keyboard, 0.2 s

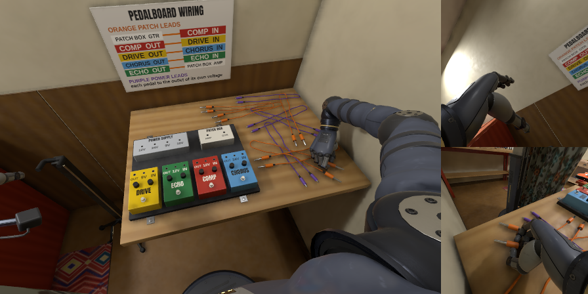R 410 612 409, 33 89 -31, -68 -1 -73, 6, tips 18 31 106, 18 60 107, 6 43 74, -10 40 66, -21 39 60. L -447 313 244, -34 50 80, 20 87 -46, 96, tips 15 12 123, 21 -106 124, 4 -106 125, -13 -107 122, -28 -104 102. Base. Head -23 51. Camera 608, 0 77 63, 100 0 0

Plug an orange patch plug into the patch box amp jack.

R> z2 thumb 0 -2 0 index 0 -2 0
